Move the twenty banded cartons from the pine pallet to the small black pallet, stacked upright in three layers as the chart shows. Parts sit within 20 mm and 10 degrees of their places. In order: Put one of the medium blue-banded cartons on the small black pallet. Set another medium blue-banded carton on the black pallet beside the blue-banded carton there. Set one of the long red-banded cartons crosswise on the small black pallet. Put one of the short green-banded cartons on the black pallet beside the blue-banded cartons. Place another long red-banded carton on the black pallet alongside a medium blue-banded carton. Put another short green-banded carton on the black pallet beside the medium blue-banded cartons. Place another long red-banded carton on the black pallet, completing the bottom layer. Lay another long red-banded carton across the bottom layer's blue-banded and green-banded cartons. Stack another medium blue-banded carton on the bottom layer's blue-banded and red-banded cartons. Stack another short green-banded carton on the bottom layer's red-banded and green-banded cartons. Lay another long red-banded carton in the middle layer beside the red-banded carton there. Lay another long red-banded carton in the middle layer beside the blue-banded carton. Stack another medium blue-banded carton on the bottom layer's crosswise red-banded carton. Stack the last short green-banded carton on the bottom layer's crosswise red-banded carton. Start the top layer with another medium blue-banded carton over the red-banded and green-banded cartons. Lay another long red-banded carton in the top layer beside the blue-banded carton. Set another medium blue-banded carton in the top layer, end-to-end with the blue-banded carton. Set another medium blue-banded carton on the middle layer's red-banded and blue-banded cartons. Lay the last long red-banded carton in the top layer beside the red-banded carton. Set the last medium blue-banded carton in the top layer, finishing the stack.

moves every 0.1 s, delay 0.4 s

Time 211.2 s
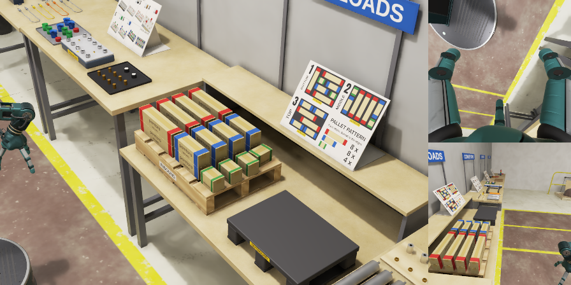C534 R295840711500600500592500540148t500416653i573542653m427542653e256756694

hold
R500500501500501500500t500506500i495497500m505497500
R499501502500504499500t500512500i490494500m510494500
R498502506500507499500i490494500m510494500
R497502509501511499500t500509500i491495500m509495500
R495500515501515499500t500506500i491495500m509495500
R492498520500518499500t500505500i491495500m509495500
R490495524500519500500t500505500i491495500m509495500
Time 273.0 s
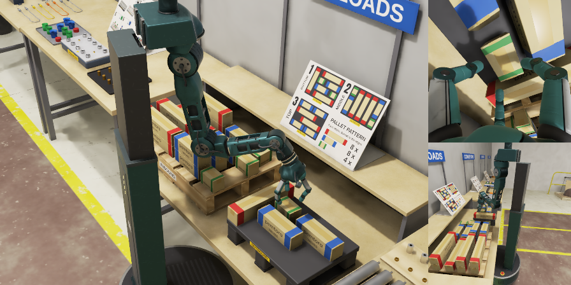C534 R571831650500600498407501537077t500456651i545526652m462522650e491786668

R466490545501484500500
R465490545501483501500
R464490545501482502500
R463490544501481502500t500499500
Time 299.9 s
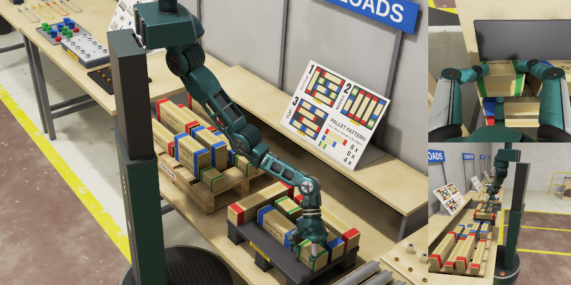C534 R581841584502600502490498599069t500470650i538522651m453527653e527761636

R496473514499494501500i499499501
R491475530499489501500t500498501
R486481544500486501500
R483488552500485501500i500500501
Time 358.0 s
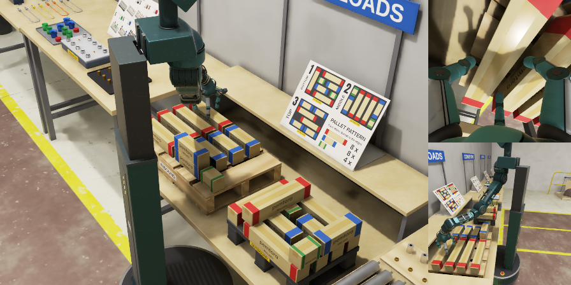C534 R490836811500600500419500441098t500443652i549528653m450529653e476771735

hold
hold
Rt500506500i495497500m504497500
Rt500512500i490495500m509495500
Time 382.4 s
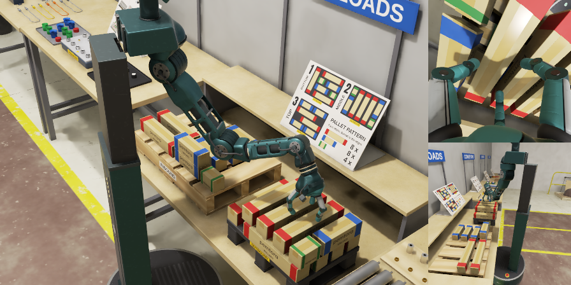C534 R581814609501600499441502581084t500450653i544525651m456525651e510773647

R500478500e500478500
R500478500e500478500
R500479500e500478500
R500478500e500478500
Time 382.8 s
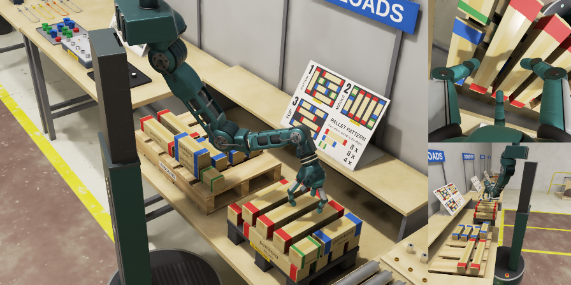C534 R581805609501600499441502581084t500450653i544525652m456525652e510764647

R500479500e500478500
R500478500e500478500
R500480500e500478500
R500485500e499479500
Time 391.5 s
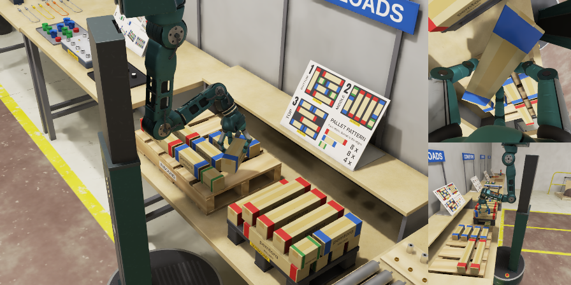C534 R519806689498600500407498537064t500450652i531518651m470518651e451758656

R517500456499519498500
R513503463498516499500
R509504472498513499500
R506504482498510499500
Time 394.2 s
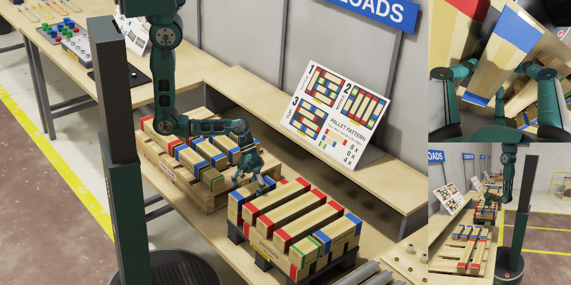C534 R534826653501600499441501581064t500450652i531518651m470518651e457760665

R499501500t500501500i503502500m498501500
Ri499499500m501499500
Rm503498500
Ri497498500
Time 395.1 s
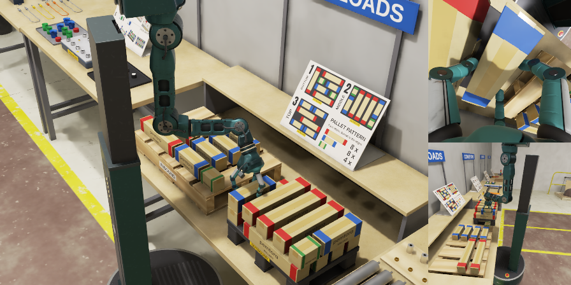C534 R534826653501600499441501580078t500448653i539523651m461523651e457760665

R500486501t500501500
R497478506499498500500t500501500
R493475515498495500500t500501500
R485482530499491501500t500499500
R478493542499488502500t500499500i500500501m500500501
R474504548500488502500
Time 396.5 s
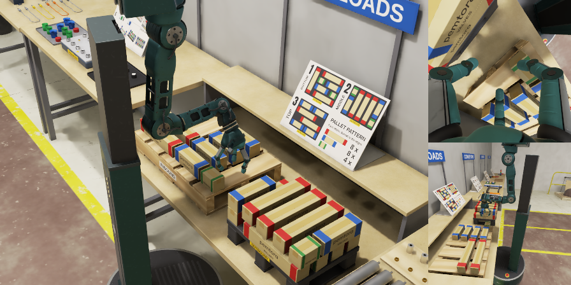C534 R516822683498600495420501560078t500448653i539522652m461522652e451759657

R490508503503495500500
R496504501502497500500
hold
hold
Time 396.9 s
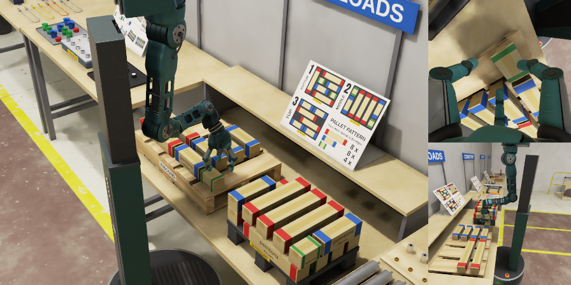C534 R503830693499600497411501545078t500448653i539522652m461522652e452758650

hold
R500504500t500498500i508505500m492505500
R500510500t500494500i512507500m488507500
R500516500t500494500
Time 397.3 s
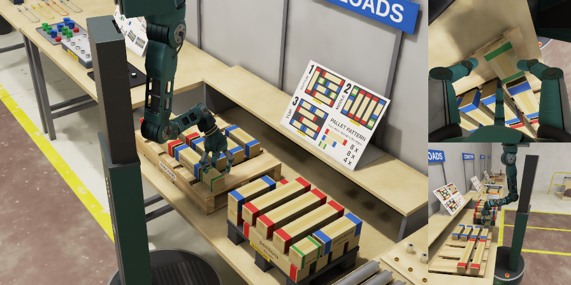C534 R501832694500600500408500540078t500448653i539522652m461522652e451757647

R500518500
R500516500
R500511501
R500506500
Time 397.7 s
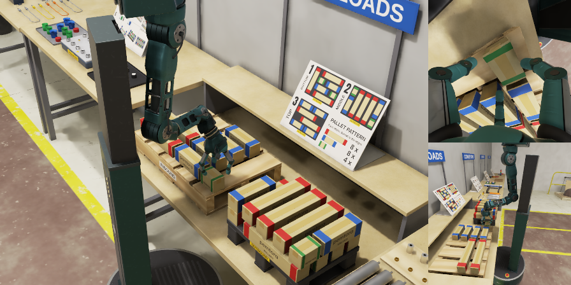C534 R501835694499600500408500540092t500444653i547527652m454527652e451757648

R500502500
hold
hold
Rt500506500i495497500m505497500
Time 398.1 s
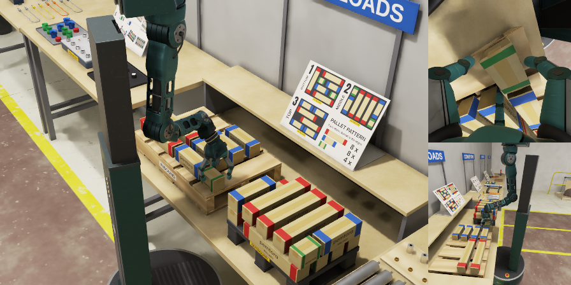C534 R501841694499600500408500540100t500441653i550529652m450529652e452758650

Rt500512500i490494500m510494500
Rt500512500i489494500m511494500
Rt500511499i489494500m511494500
Rt500511500i502501500m510494500
Rt500499500m510494500
Rt500502499i493496499m504498499
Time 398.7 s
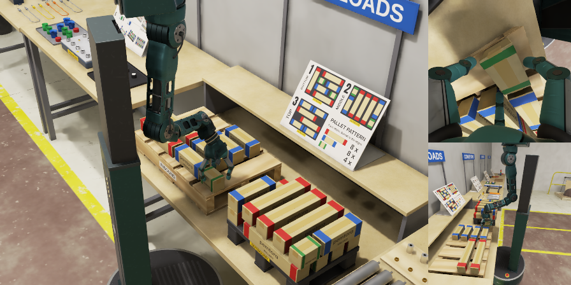C534 R501841694500600500408500540091t500447653i547527652m453527652e452758650

Rt500507498i482490497m510494497
Rt500517496i474485494m517490494
Rt500517496i474485493m519489493
R500496500m517490494
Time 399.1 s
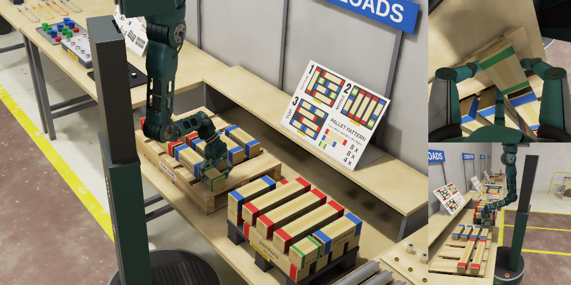C534 R501841694500600500408500540074t500458653i545526652m464521653e452758650

R500489500t500510497
R500480500
R500471500
R500465500498501500500
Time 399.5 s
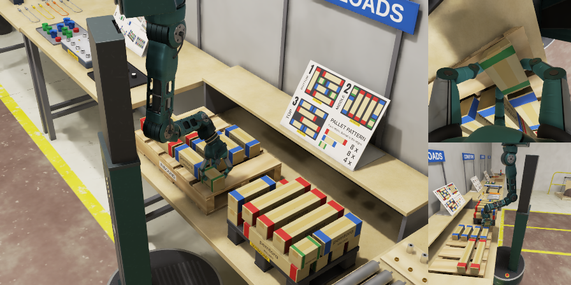C534 R501841694500600500408500540066t500463651i543525652m468518651e452758650

R500465499497502501500
R506471501498506501500
R515479503500512500500
R524485503501517499500
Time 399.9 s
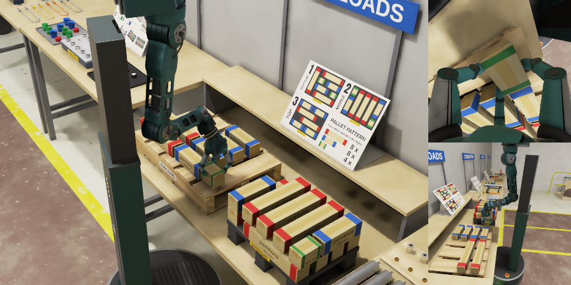C534 R501833694500600500408500540065t500464651i543525652m469518651e451757648

R530487501501520499500
R534488498501520499500
R536488496501520499500
R538489494500520499500
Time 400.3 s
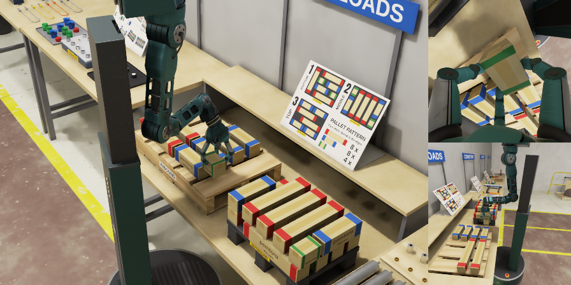C534 R503821694499600498412500548065t500464651i543525652m469518651e452758650

R540489494500520500500
R541489493500520500500
R541489492499520500500
R541489490499520500500
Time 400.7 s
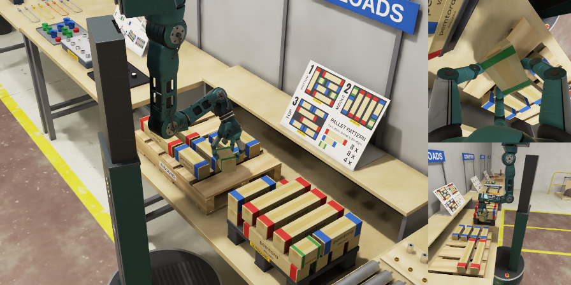C534 R517816694500600500430500571065t500464651i543525652m469518651e457759660

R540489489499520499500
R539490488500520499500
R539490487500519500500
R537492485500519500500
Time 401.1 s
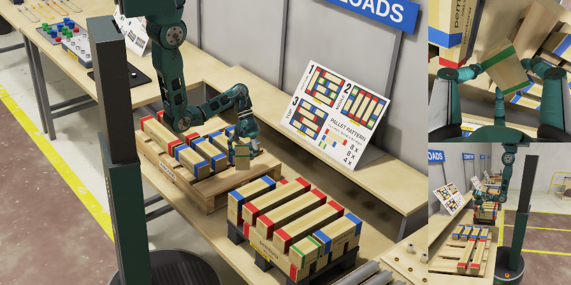C534 R533812691500600500453499588065t500464651i543525652m469518651e470759670

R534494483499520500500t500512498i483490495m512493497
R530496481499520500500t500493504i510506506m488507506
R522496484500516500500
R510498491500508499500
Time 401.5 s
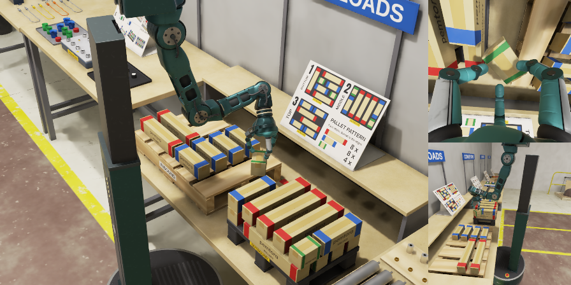C534 R550808686500600501480499598041t500470649i528516649m479512647e486756676

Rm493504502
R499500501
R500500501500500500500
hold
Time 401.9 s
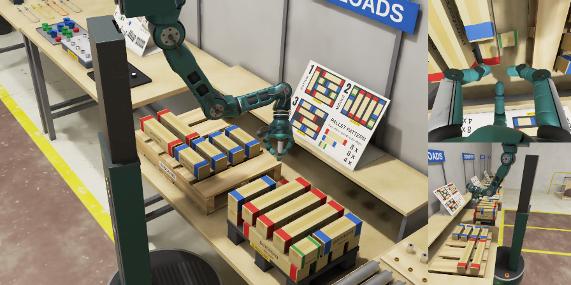C534 R562806678500600500507500600040t500469651i524514651m477513650e500750677

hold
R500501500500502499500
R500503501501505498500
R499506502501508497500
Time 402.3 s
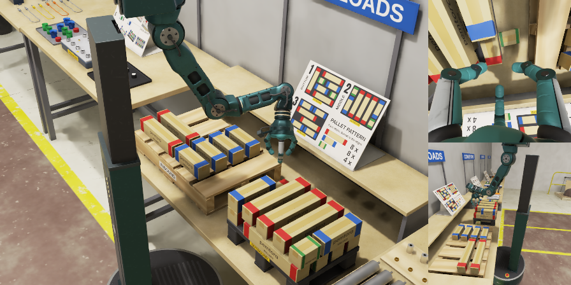C534 R563806678500600500509500600053t500465652i530517652m470517652e501750677

R499509503502511496500
R499513505502515495500
R499516506502517494500
R497517507502518494500
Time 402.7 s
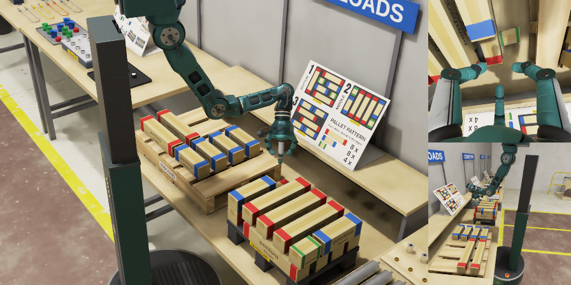C534 R563806678502600501512499599053t500465652i530517652m470517652e501750677

R496517508502518494500
R495516509502518494500
R495515509502518494500
R494515508502519495500
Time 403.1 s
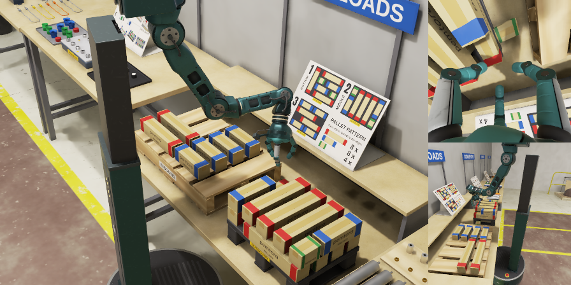C534 R563811680509600502531495595053t500465652i530517652m470517652e500750677

R493514507502519495500
R492513506502519496500
R491512505502518496500
R490511505502518496500
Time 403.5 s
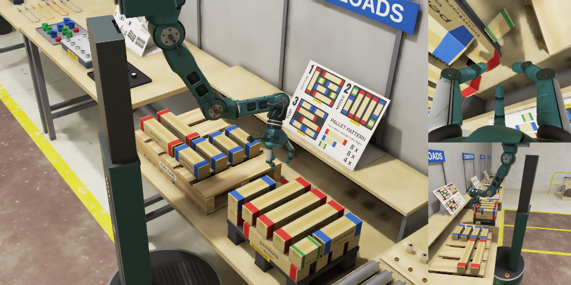C534 R561818683518598501554489584053t500465652i530517652m470517652e498751677

R489510505501519496500
R488508504501519496500
R487507503501519497500
R488506503501519497500
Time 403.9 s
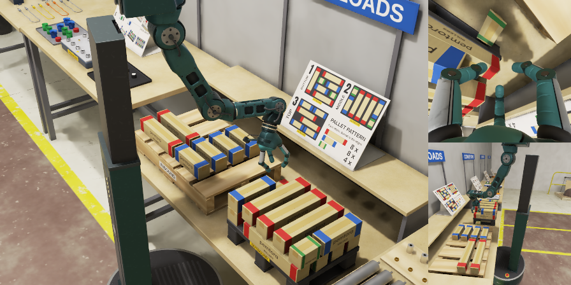C534 R559824686524597497573483566053t500465652i530517652m470517652e496752677

R488505503501519497500
R487504503501519498500
R487502503501519498500
R487502502501519498500
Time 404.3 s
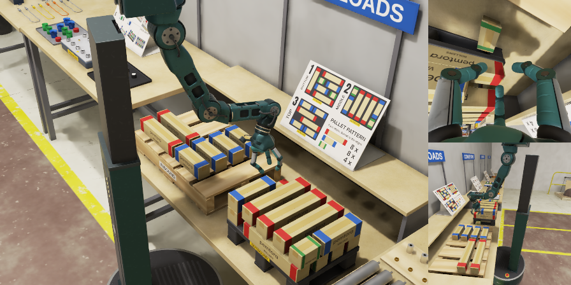C534 R554827687528596491587478543053t500465652i530517652m470517652e493753677

R488501501501519498500
R489500499501519499500
R490500498501519499500
R492501496501518499500
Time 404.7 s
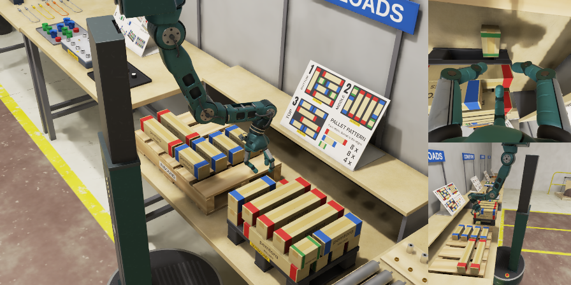C534 R549829689528595484595474518053t500465652i530517652m470517652e489755677

R495501494501517500500
R498501492501515500500
R501502491501513499500
R502503492502509499500
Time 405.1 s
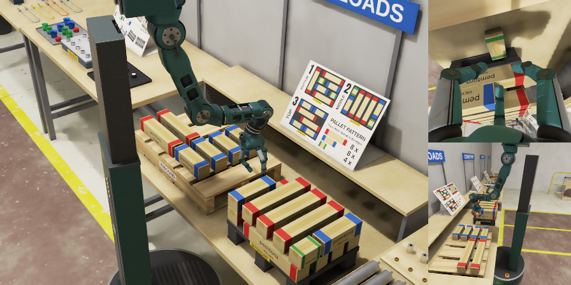C534 R544829688525594478596472491053t500465652i530517652m470517652e486756675

R502502494501505500500
R501501497
R501500499500501500500
R500500500
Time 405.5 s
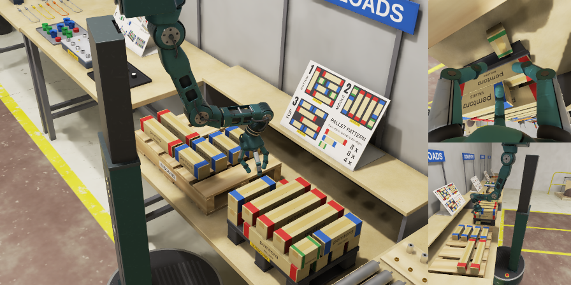C534 R542830685521594474591472469053t500465652i530517652m470517652e486756674

hold
hold
R500505500e499505500
R500513500e499513500
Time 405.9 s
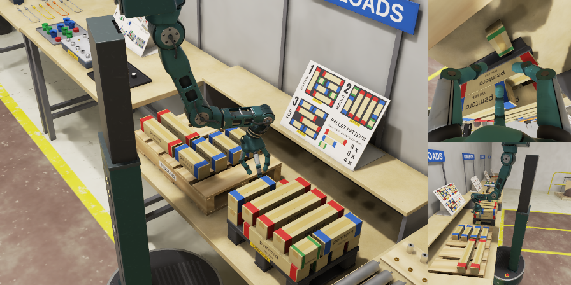C534 R543830684519595474589472465053t500465652i530517652m470517652e486756673

R500521500e500520500
R500525500e500522500
R500527500e501522500
R500524500e500522500
R500518500e499523500
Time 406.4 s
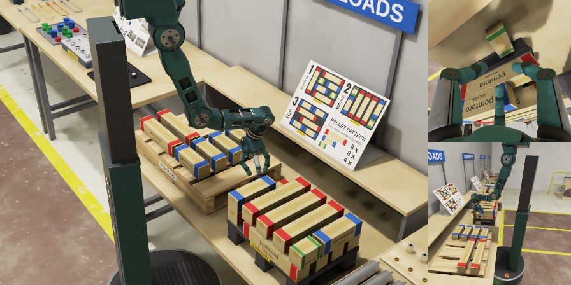C534 R543833684519595474589472465053t500465652i530517652m470517652e486758673

R500509500e498517499
hold
hold
hold
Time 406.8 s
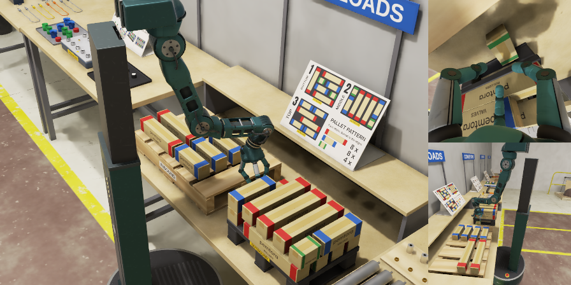C534 R543844684519595474589472465053t500465652i530517652m470517652e486767673

hold
Rt500496500i507504500m496502500
Ri511506502
Ri511506501
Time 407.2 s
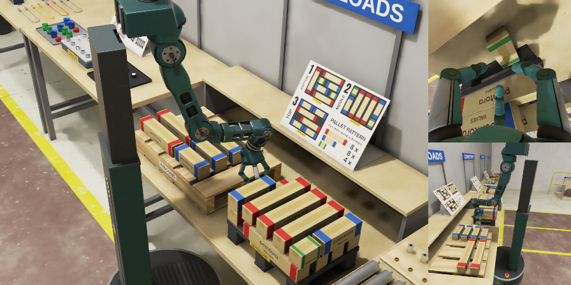C534 R543846684519595474589472465053t500465652i530517652m470517652e486772673

Ri511506501
Ri511506500
Ri510506500
Ri509505499
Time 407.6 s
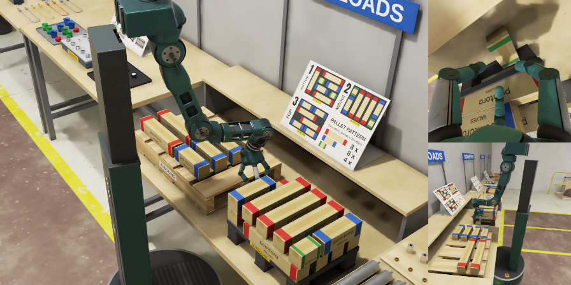C534 R543846684519595474589472465063t500462652i537521653m467519652e486772673

Ri507504499
Ri505503499
hold
hold
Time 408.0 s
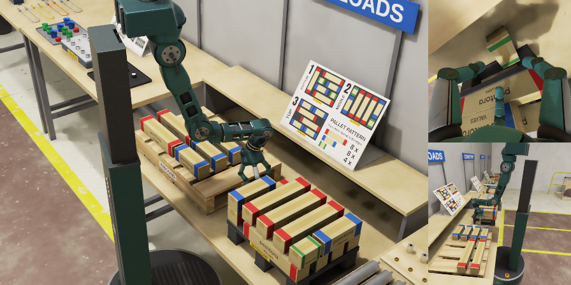C534 R543846684519595474589472465073t500461652i549528654m466519652e486772673

R501506500
R502512499
R503521497
R504528495
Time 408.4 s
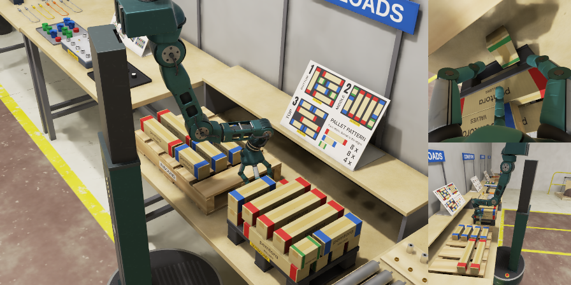C534 R543846684519595474589472465077t500461652i554531653m466519652e486772673

R504533496
R503533498
R501529499
R500523500
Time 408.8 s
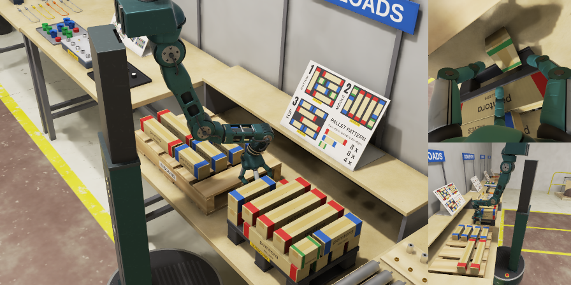C534 R544852683519595474589472465077t500461652i555532653m466519652e488771673

R499515500
R499508500
R499504500
R500501500
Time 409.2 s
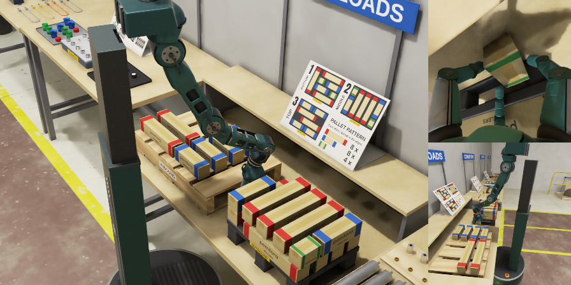C534 R545865682519595474589472465077t500461652i555532653m466520652e497768676

hold
hold
Rt500502500i498499500m502499500
Rt500504500i493496500m504498500
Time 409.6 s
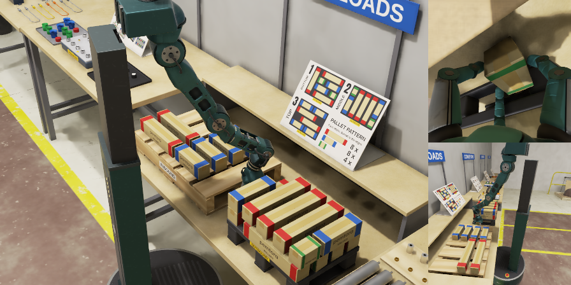C534 R544869682519595474589472465077t500461652i555532653m466520652e502765677

R500496501i490494500
R499491502i490494500
R498483502i490494500
R497474503t500504499i495497500m506497498
R496467505500497499500t500512497i487492499m515492495
R494465506500494499500t500518494i478487496m522487491
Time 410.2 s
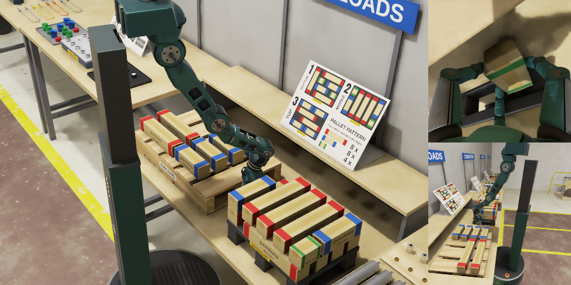C534 R545867682519595474589472465068t500465652i548528653m469518652e501765677

R494470506500488500500i475486495
R496477505500483500500i476486495
R498484504499481500500t500507497
R500488502499481500500
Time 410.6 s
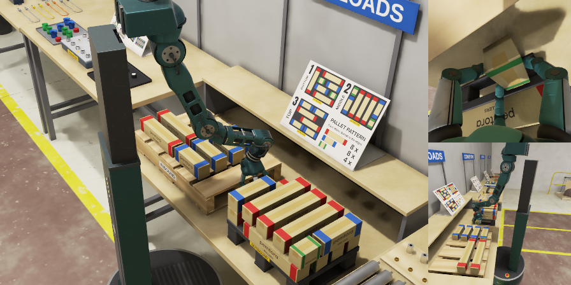C534 R543856684520595475590472467061t500469651i547527653m473515651e491770674

R502490502500480500500
R502491500500480500500m514493494
R503492500500481499500m514493494
R504491499500481498500t500506498m514493494
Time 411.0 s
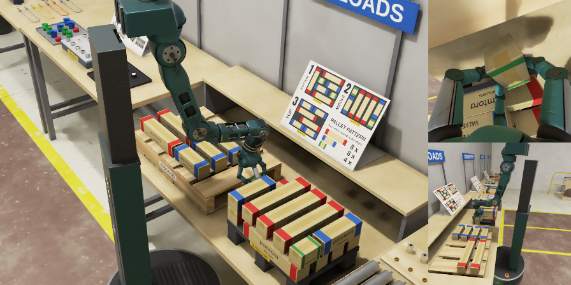C534 R542847686526595480595472489054t500475649i548528653m478513650e484772673

R505490499500480498500m514494494
R505489499500480498500m514494494
R505488499500481497500m515494494
R506487499500481497500m515494494
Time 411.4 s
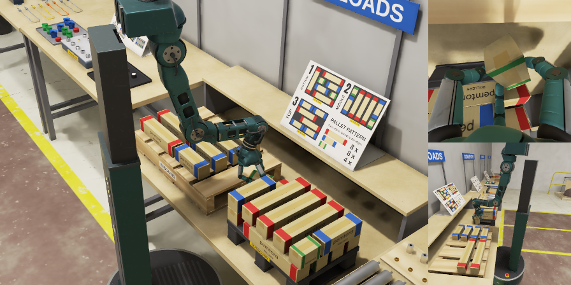C534 R543844686531594488594471516054t500475649i548528653m478513650e481773673

R507485499499481497500i475486496m515495494
R507483499499481497500m515495494
R508480499499481496500m515495494
R509477499499481496500i475487495m515495493
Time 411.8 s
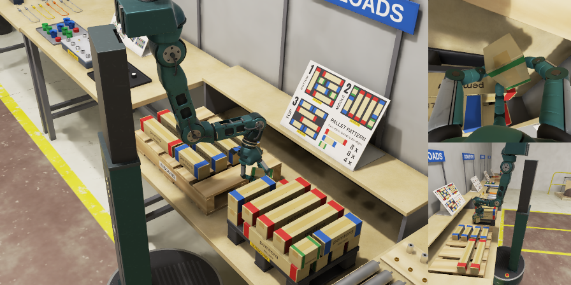C534 R545839686536593498585468542054t500475649i548528653m478513650e478774671

R510474498499481496500i475487495m515496493
R512472497499481496500i475487495m516496493
R513474493498481498500i474486495m515496494
R515475488497482500500i474486495m515497494
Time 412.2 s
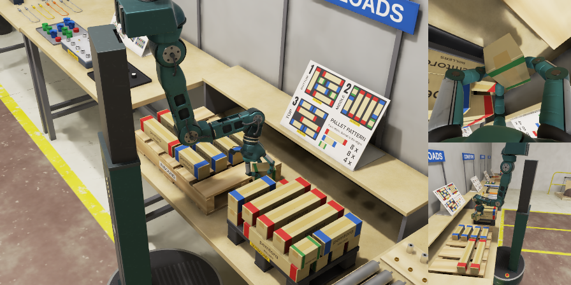C534 R549831686540591508569465563054t500475649i548528653m478513650e476774670

R522475481497484501500i474487495m515497494
R530475475497487502500i474487495m515497494
R529484472498492505500i474487495m516498494
R523495473498496507500i474487495m516498494
